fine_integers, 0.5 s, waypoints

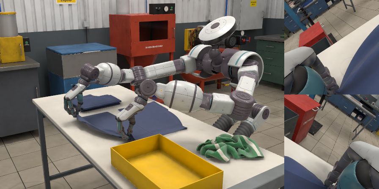R 1079 -176 54, 0 1 -100, 100 0 0, 0, tips 19 47 152, 30 64 155, 4 63 154. L 967 222 38, -1 -1 -100, -100 0 1, 0, tips 23 -45 153, 30 -64 155, 11 -61 155. Base. Camera 1632 1449 658, -50 -82 -29, -85 53 -1
107864,-17629,5359,-22143,-22251,-129,0,1915,4738,15244,2993,6393,15531,358,6349,15428,96713,22162,3774,22149,-22125,10,0,2310,-4497,15347,3046,-6429,15546,1083,-6144,15473,0,0,0

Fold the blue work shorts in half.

105371,-17642,10752,-22199,-22296,-218,0,2604,8214,13673,2834,3676,14227,655,5208,14784,95499,22246,6477,22206,-22174,140,40,2631,-8243,13633,2806,-3667,14258,744,-4832,14740,2,14,0
